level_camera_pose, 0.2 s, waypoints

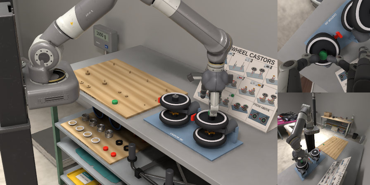R 285 751 1364, 1 100 2, 10 -2 100, 20, tips 0 -24 158, 30 114 166, 0 19 161, -30 112 167. Base. Camera 907, 0 44 90, 100 0 0
R571688591501600502510498600020t500500500i500500500m500500500r500500500 B500500500

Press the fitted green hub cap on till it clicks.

R571688591501600502510498600015t500503499i500500499m500498499r500499501
